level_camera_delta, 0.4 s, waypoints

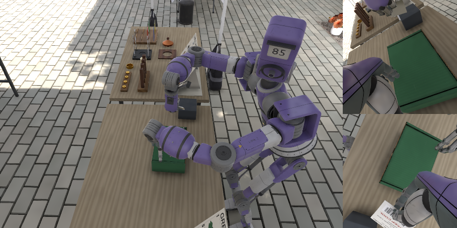R 39 899 1056, 20 71 68, -20 71 -68, 0, tips 15 39 124, 21 51 125, 4 49 124, -13 47 122. L -44 963 798, 7 98 -20, 10 -21 -97, 96, tips 15 12 123, 21 -106 124, 4 -106 125, -13 -107 122. Base. Camera 1108, 1 67 74, 100 -1 0

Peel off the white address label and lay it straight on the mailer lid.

R495500465500465500500t501511496i499494497m500496498r500501500 L501500499500500500500t500500500i500501500m500499500r500500500 B500500500
